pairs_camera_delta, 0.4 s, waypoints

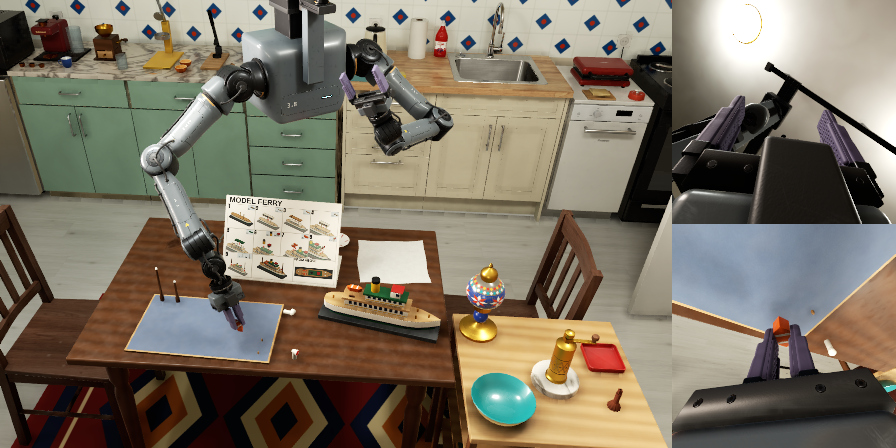R -306 307 1831, 29 89 35, 76 -44 48, 17. L 67 -419 1660, -43 -66 -61, 85 -7 -53, 94. Base. Camera 1379, 1 -83 -56

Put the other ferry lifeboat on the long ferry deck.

R: position x=+143 y=-43 z=+29 rotation rx=-4.1 ry=-10.7 rz=-9.0 grip=-17 | L: position x=+0 y=+0 z=+0 | base forward=+0 left=+0 turn_left=+0.0
